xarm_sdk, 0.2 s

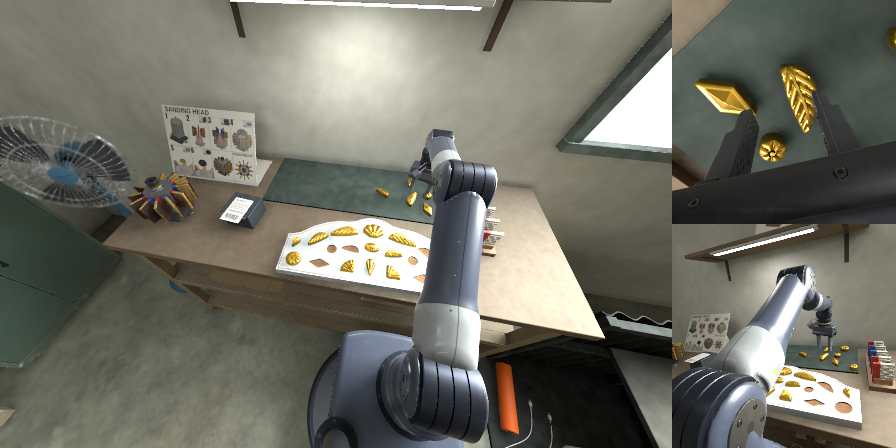R 714 -28 80, 0 1 -100, 33 94 1, 48. Base. Camera 16 168 707, 60 12 -79, 19 -98 0
arm.set_servo_cartesian([714.4, -27.9, 79.8, 179.4, -0.5, 160.7])
arm.set_gripper_position(370)
base.move(0.0, 0.0, 0.0)

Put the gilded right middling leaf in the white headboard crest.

arm.set_servo_cartesian([723.3, -15.4, 62.8, 180.3, -0.1, 165.7])
